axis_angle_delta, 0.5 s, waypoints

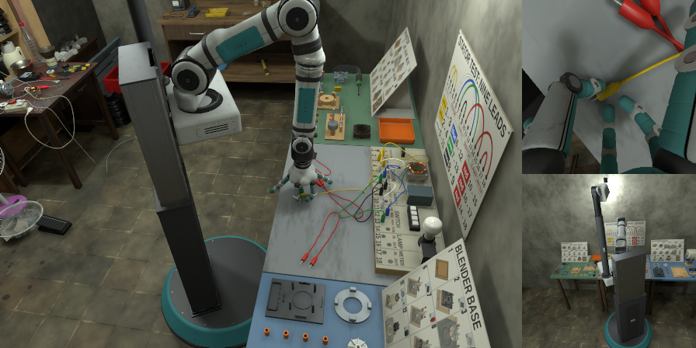R 353 -139 15, 0 0 -100, -16 -99 0, 27, tips 0 -22 146, 112 -36 130, 12 18 147, -13 18 147, -108 -35 134. Base. Camera -13 -1097 1017, 17 74 -66, 96 -28 -7

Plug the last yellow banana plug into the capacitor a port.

position: 0.0 0.0 0.6; gripper: 3.5; thumb: 0.0 -0.4 0.0; index: 0.1 0.0 -0.1; middle: 0.3 0.3 0.0; ring: -0.4 0.4 0.0; little: -0.4 -0.2 -0.4
base: 0.0 0.0 0.0
